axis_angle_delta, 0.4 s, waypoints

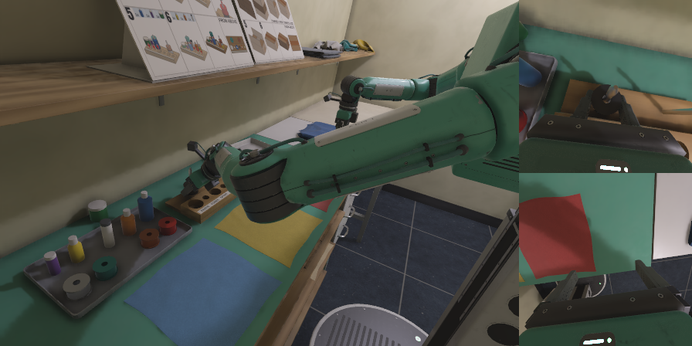R 446 -367 162, 0 0 -100, 0 -100 0, 110. L 778 151 39, 64 0 -77, -1 -100 0, 46. Base. Camera 237 743 546, 39 -79 -48, -86 -49 10

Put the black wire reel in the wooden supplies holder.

right rotation: -0.99 -0.10 -0.04 0.1
left position: -0.1 0.0 -0.6; rotation: -0.06 0.99 0.13 0.2; gripper: 3.6
base: 0.0 0.0 0.0
